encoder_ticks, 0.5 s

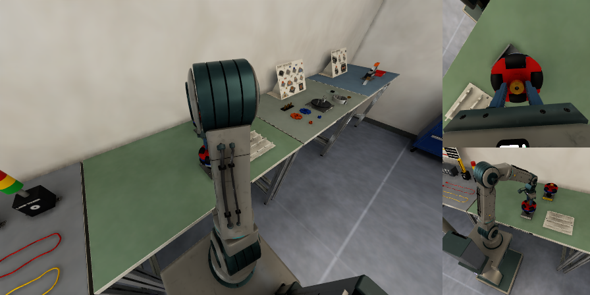R joints 12 11 -15 114 3 55 -165, 437 -178 144, 0 -1 -100, 69 73 0, 39. Torso joints 468. Base. Camera -10 100 634, 58 -44 -69, -60 -80 0
2184,2171,1881,3346,2081,2676,176,39,468,0,0,2048

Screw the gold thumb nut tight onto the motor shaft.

2285,2167,1991,3347,2057,2675,81,39,467,0,0,2048
